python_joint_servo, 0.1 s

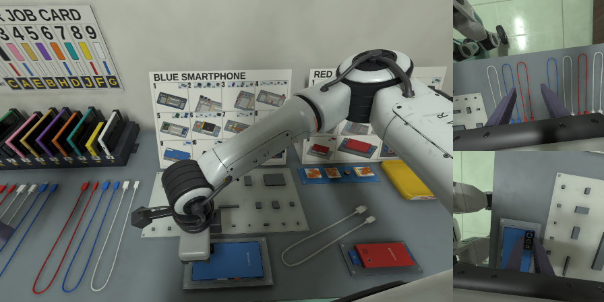R joints 90 13 -109 114 -98 73 24, 318 -11 29, 0 -1 -100, 98 -22 0, 21. L joints 118 73 -115 113 98 -89 26, 397 365 165, 0 0 -100, 20 98 0, 60. Torso joints 364. Base. Camera 147 -21 530, 66 -18 -73, -26 -97 0
right.servo_j([1.573, 0.227, -1.902, 1.984, -1.706, 1.277, 0.424])
right.gripper.move(0.021)
left.servo_j([2.056, 1.280, -2.004, 1.971, 1.710, -1.551, 0.460])
left.gripper.move(0.060)
torso.move(0.364)
base.move(0.000, 0.000, 0.000)

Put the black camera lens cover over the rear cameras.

right.gripper.move(0.036)
